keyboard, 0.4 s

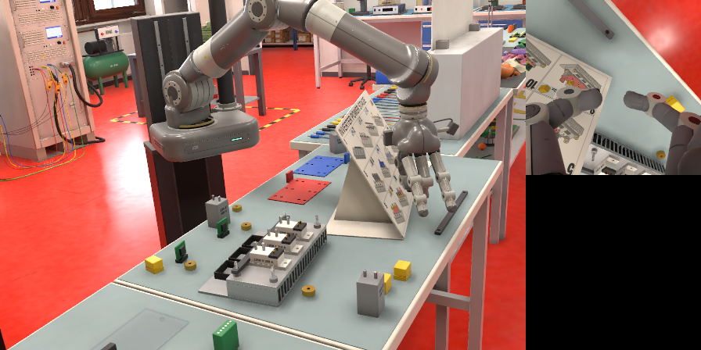R 298 490 1179, 2 100 0, 13 0 -99, 25, tips 0 -26 158, 30 124 157, 0 23 160, -30 125 157. Base. Camera 606, -3 34 94, 100 8 0

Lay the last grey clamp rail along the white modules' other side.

> d82 f31 w69 q37 j1 x1
